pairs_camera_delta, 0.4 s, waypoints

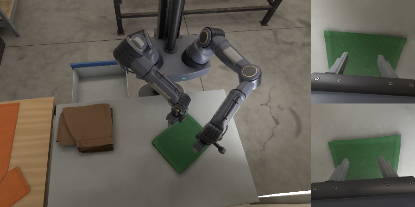R 104 94 1119, -4 44 89, 75 -58 32, 67. L 233 223 1091, -4 45 89, -75 58 -33, 68. Base. Camera 1998, 4 -44 -89

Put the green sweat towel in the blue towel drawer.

R: position x=+8 y=+71 z=+120 rotation rx=+0.0 ry=-0.1 rz=+0.0 grip=-3 | L: position x=-15 y=+52 z=+100 rotation rx=+0.2 ry=+0.2 rz=+0.5 grip=-3 | base forward=+0 left=+0 turn_left=+0.0
